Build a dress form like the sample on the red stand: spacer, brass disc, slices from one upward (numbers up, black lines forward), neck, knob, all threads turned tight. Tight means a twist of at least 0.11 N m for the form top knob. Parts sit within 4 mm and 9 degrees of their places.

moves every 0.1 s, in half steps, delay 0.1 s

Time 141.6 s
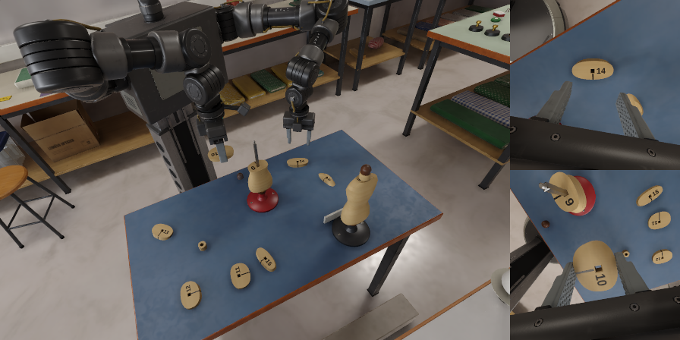C545 R464628397499600500528500404054e418538361 L523676456500600500596500473063e555576499

R548510544500484498500
R529518525
R514514511
hold
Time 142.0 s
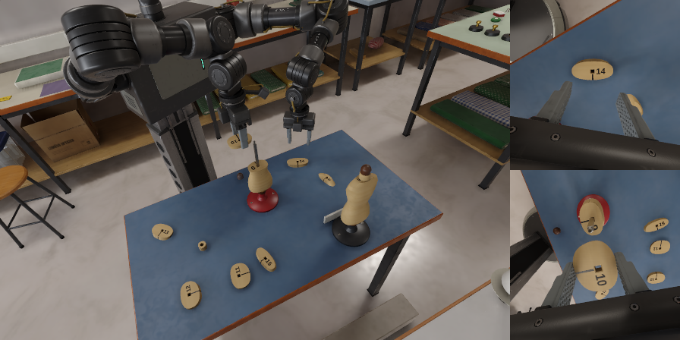C545 R475627407500600500542500409054e430538370 L523676457500600500596500473063e555576499

hold
hold
R510498506
R522494511
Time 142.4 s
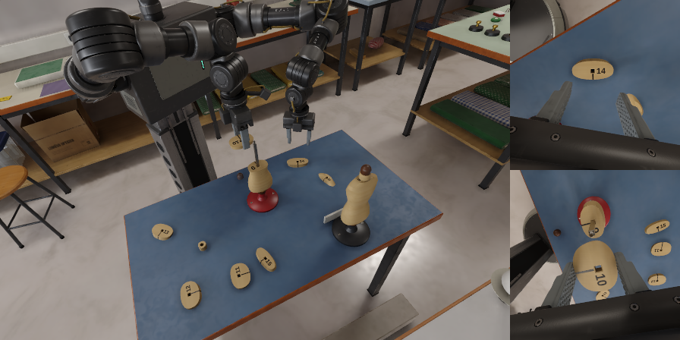C545 R476629408500600500542500409054e431539370 L523676456500600500596500473063e555576499

R533494515
R539498518
R533504517
R524506511
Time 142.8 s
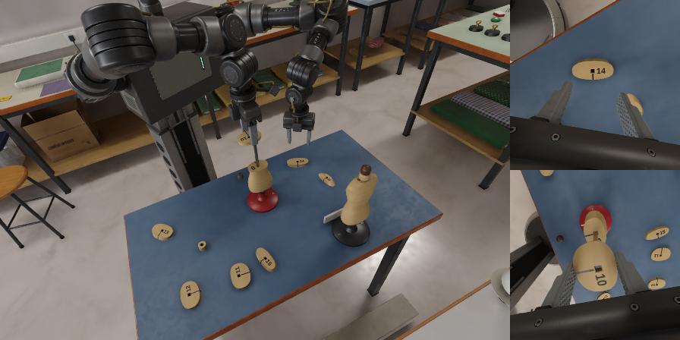C545 R483628411500600500542500409054e435539374 L523676456500600500596500473063e555576499

R512510505
R504514500
R498516500
R498516500
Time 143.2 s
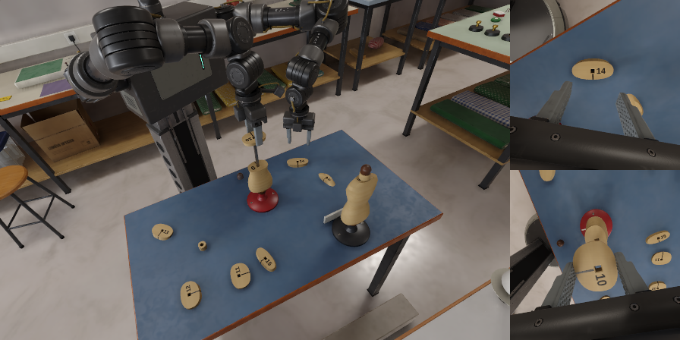C545 R485631412500600500542500409054e438541376 L523676456500600500596500473063e555576499

R500518500e504506500
R500520500
R500522500
R498524500502500498500
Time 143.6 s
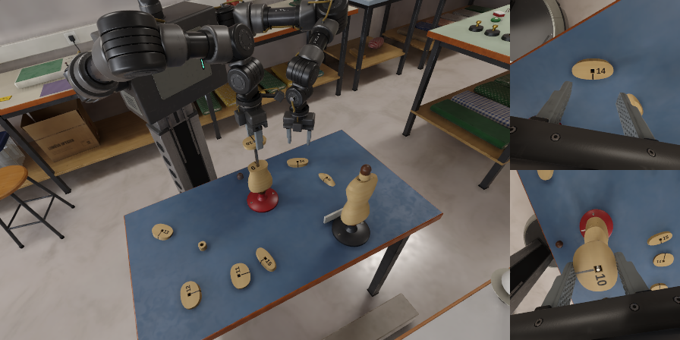C545 R485634412500600500542500409054e439543376 L523676456500600500596500473063e555576499

R500528500509500486500
R500530500513500471500
R500530500518500463500
R500532500520500463500
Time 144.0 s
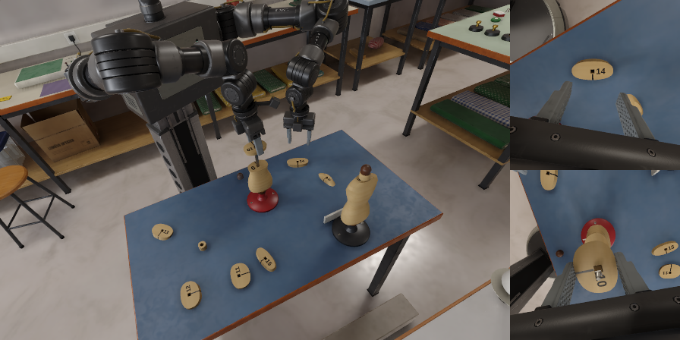C545 R485640412513599506542500409054e436548370 L523676457500600500596500473063e555576499

R500536500520500463500
R500540500518500465500
R498544500511500476500
R498548498507500488500
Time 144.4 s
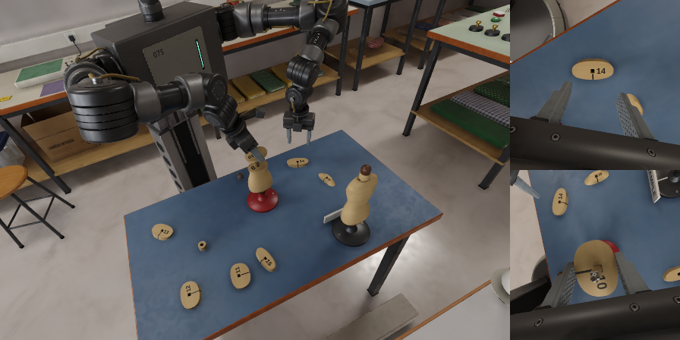C545 R485647412538591518542501409054e424561355 L523676456500600500596500473063e555576499

R496546500502500496500
R496538498
R496528498
R496520498498500502515e504504502
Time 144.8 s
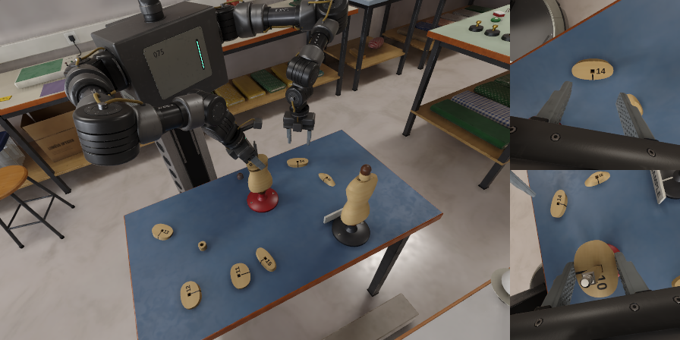C545 R485656412542589520542501409054e422571352 L523676457500600500596500473063e555576499

hold
hold
hold
hold
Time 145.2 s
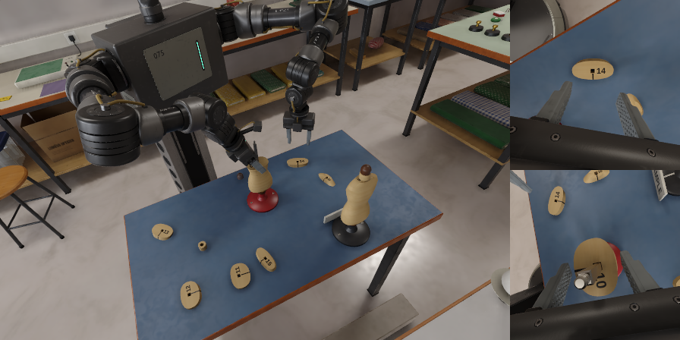C545 R485657412541589519542500409069e422572352 L523676456500600500596500473063e555576499

hold
R492498496
R480496489
R463494474
R448492460500502500500
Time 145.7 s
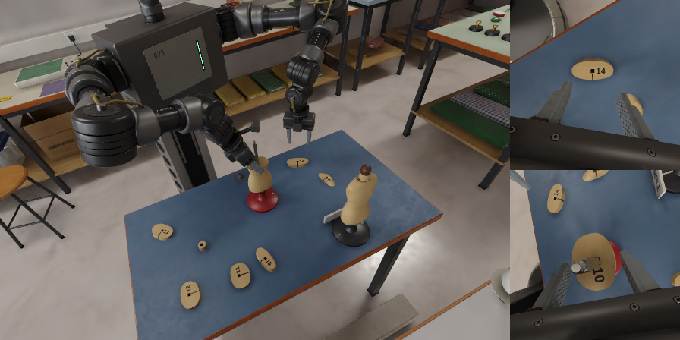C545 R482657410541589519542500409069e421572351 L523676456500600500596500473063e555576499

R437498439500510502500
R433504425500522506503
R438514411497542512500e443486478
R448520406495560518500
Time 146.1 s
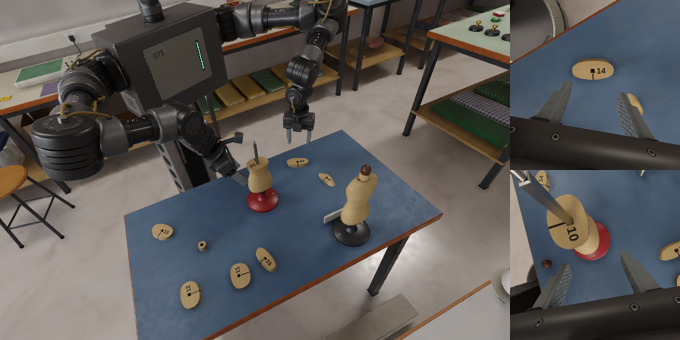C545 R471656400541590516535501406069e407571344 L523676456500600500596500473063e555576499

R462526402497570520500
R472532399499574520500
R482536397501574520500
R488538395503574520500
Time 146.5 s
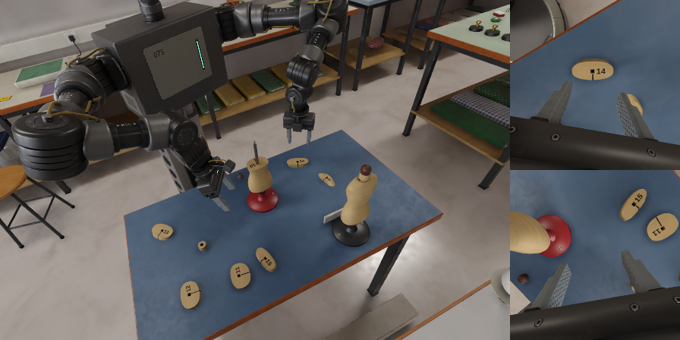C545 R462662378530595496483501401072e401569342 L523676457500600500596500473063e555576499

R496542398507574520500e512512503
R502546400509574518500
R510550404511572516500
R516554405511574515500
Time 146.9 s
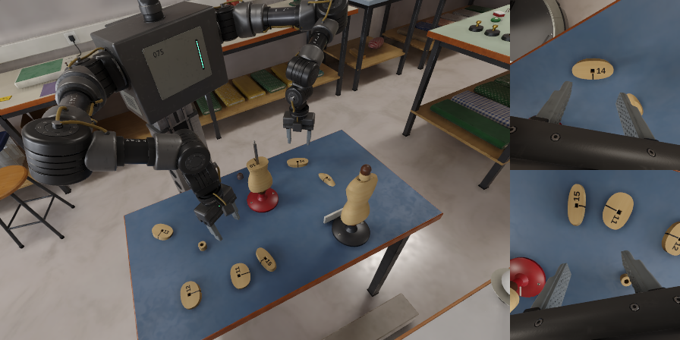C545 R461671357513599491436501423072e403572342 L523676456500600500596500473063e555576499

R520560413513572513500
R521566423516568511500
R518564443512554507500
R514556465506534502500
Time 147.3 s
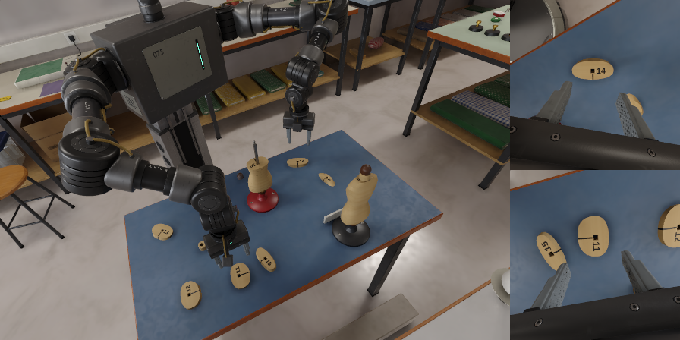C545 R465684340501600498407500463072e410583345 L523676456500600500596500473063e555576499

R509542484502516500500
R504526494
R500512498
R500504500
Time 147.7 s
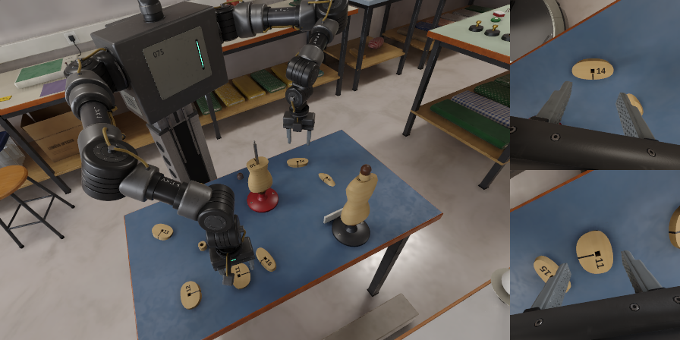C545 R466692336500600500404500474072e414591348 L523676456500600500596500473063e555576499

hold
hold
hold
R500518500
R500536500
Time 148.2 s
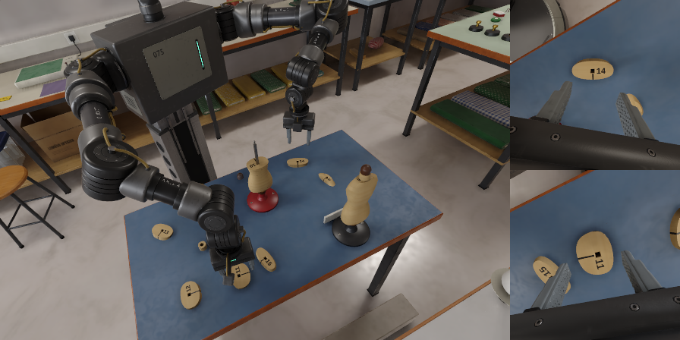C545 R466692336500600500404500473072e414591348 L523676456500600500596500473063e555576499

R500546502
R502542502
R500534502500500500500
R500522500
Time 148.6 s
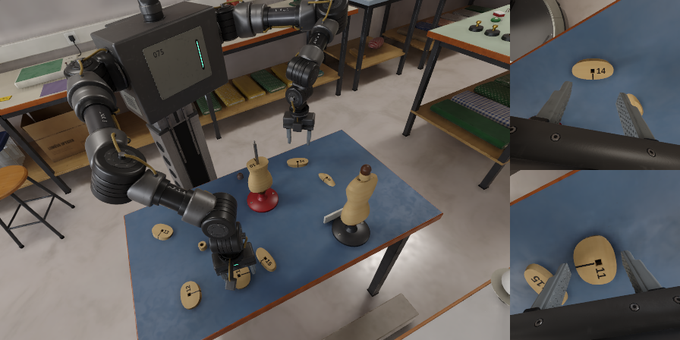C545 R466700336500600500404500473072e416597350 L523676456500600500596500473063e555576499

R500512500
hold
hold
hold
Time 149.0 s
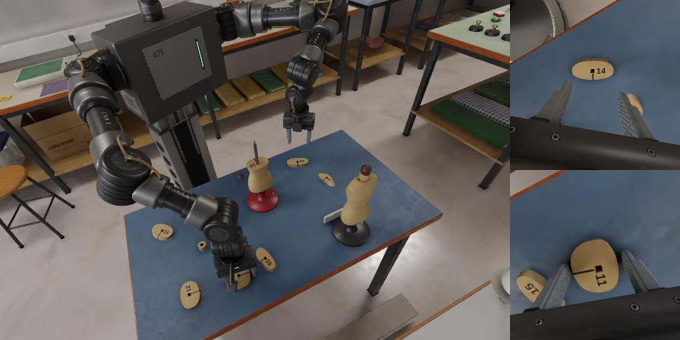C545 R466703336500600500404500473072e417599350 L523676456500600500596500473063e555576499

R500500500500500500483
hold
hold
hold
R500492502
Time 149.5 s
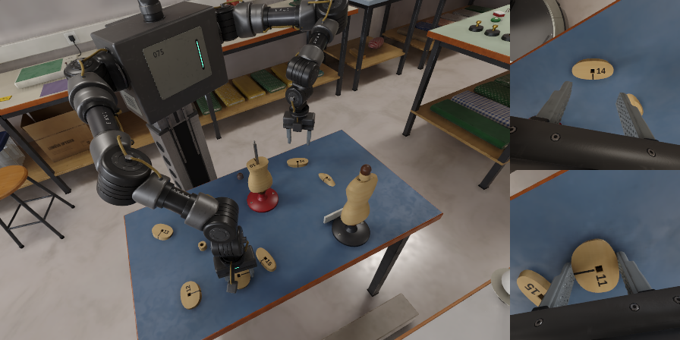C545 R466703336500600500404500473058e417599351 L523676456500600500596500473063e555576499

R500482502500500500496
R502460504500496500500
R503434512500488500500e491446486
R505408526500472500500e489424484
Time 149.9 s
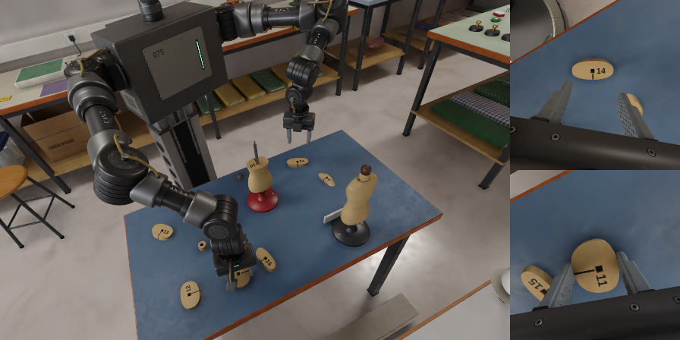C545 R466700337500600500404500472058e416597349 L523676456500600500596500473063e555576499

R508392544500454500500e495412486
R514384559500442502500
R515388569502438502500
R517392577502436502500
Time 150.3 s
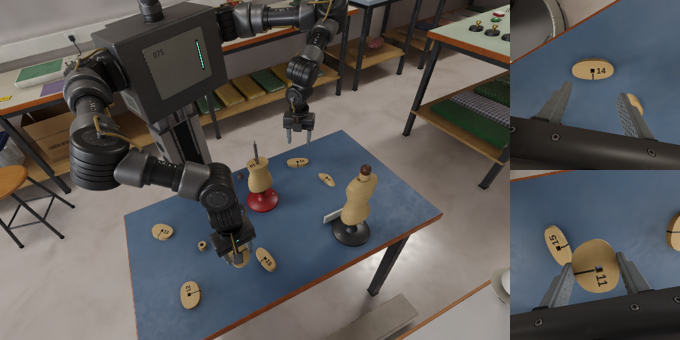C545 R468679345501600499415500447058e414580347 L523676456500600500596500473063e555576499

R517396581502436502500
R520398587500434500500
R520402589500436500500
R522406595502436502500
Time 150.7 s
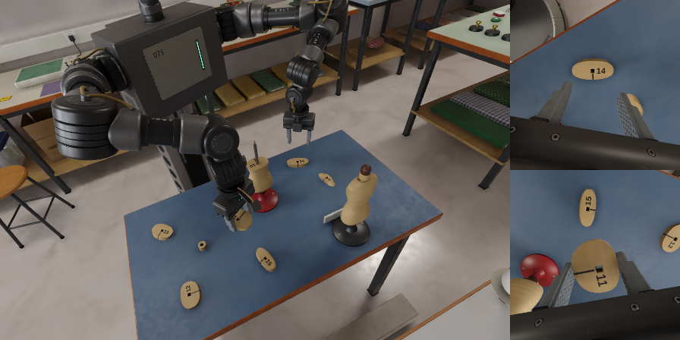C545 R472658361501600500447500415058e417563350 L523676456500600500596500473063e555576499

R522410599502436502500e534424547
R524414603500436500500
R524418603500436500500
R523426609502436502500
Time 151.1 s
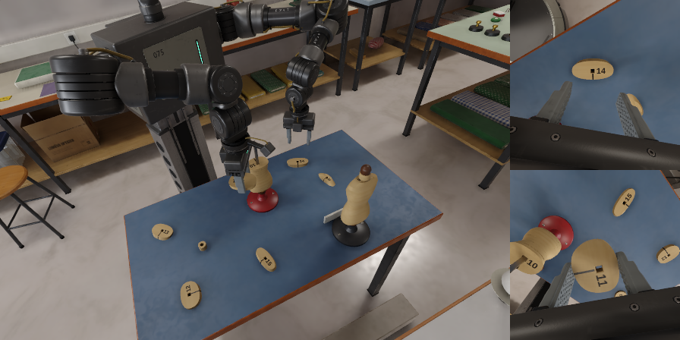C545 R477639380500600500490500401058e423548359 L523676456500600500596500473063e555576499

R525440611502436502500
R524462605500446500500
R520486589500462500500
R513506565502480500500
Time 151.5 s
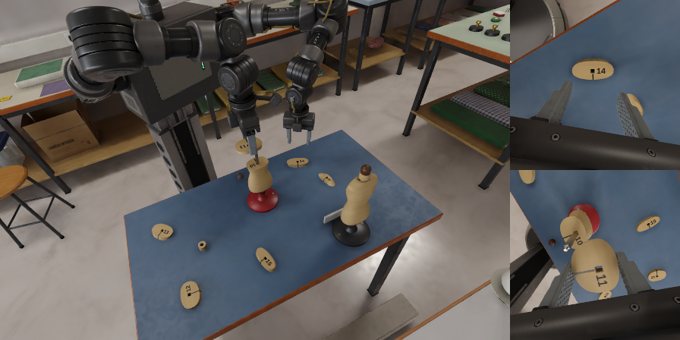C545 R482627400500600500529500404058e432538372 L523676456500600500596500473063e555576499

R508516538502492500500
R505514518
R502508506
hold
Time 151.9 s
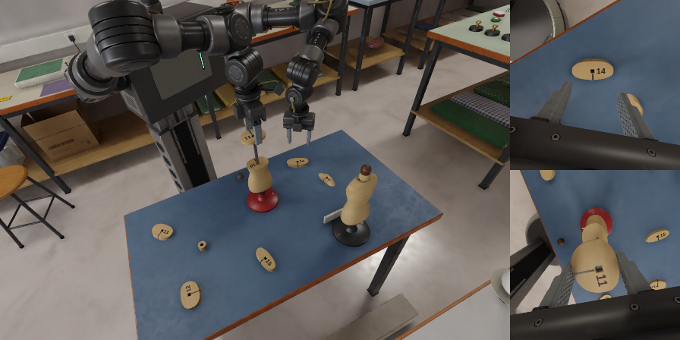C545 R485629412499600500541501409058e437539377 L523676456500600500596500473063e555576499

hold
hold
R500506500
R500514500500498500500
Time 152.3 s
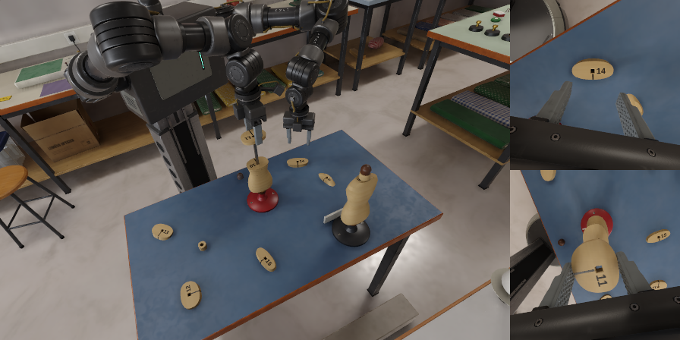C545 R485629412500600500541501409058e437539377 L523676456500600500596500473063e555576499

R500518500
R500516500
R500516500
R500518500
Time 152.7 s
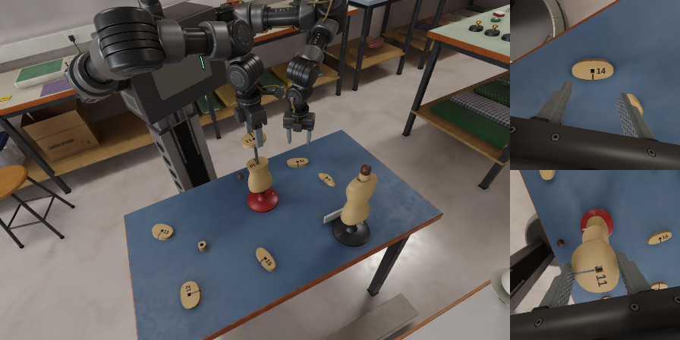C545 R485632412500600501542501409058e438542377 L523676456500600500596500473063e555576499

R498524500
R500526500500500496500
R500528500507500484500e483518469
R500528500513502471500
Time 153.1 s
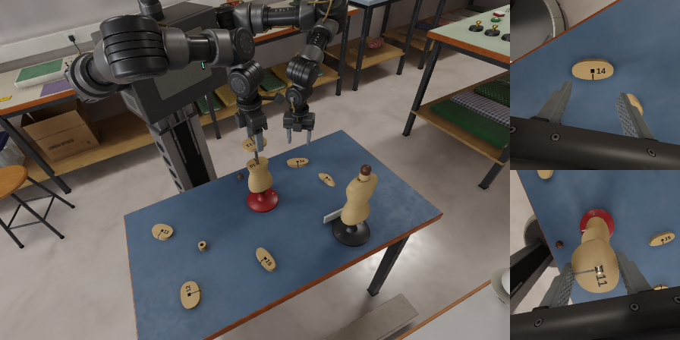C545 R485637412500600500542500409058e439545376 L523676456500600500596500473063e555576499

R500530500518502463500
R500532500520500463500
R500536500520500463500
R500540500518500465500
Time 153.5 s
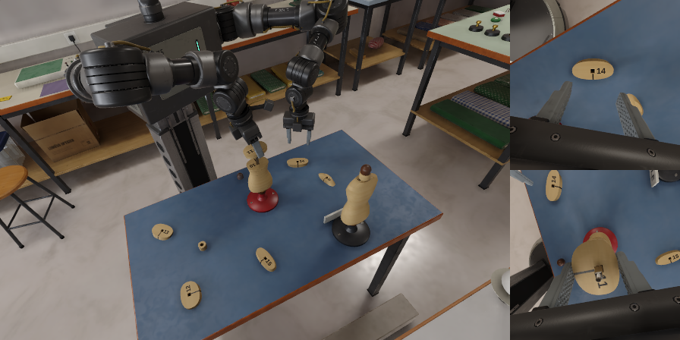C545 R485643412524597511542500409058e430553363 L523676456500600500596500473063e555576499

R498542500511500474500
R498540498507500488500
R496532498
R496524498500500500500
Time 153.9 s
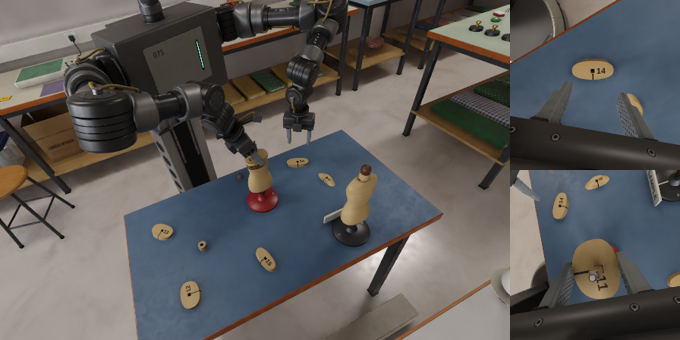C545 R485650412541589519542500409058e422566353 L523676456500600500596500473063e555576499

R496516498
R496514498498500502515
R496510498
hold
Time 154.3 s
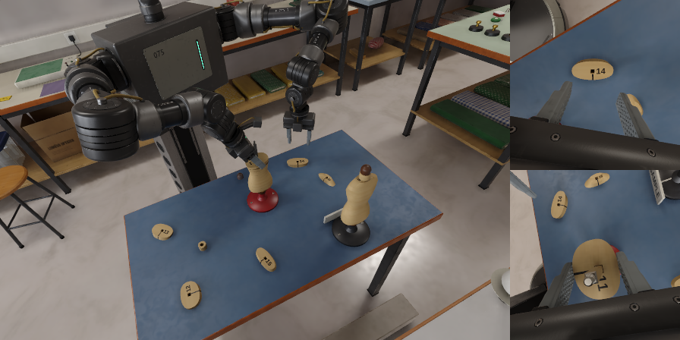C545 R485654412542589520542500409058e423569352 L523676457500600500596500473063e555576499

R500500500500500500500
hold
hold
R494498496
R484494491
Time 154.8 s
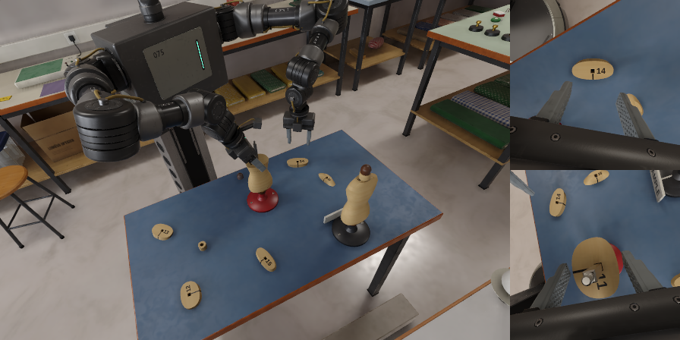C545 R485655412541589519541500409073e423570352 L523676456500600500596500473063e555576499

R469488481
R457484470
R450482454500510502500e443480472
R447482440500522504518e441470475
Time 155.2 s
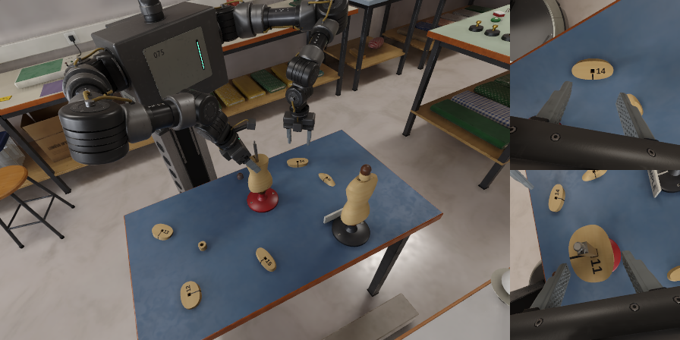C545 R480653409541589519541500409073e417568349 L523676456500600500596500473063e555576499

R451484428498546506500
R457486424498566510500
R465490420499576512500
R470494417499578512500
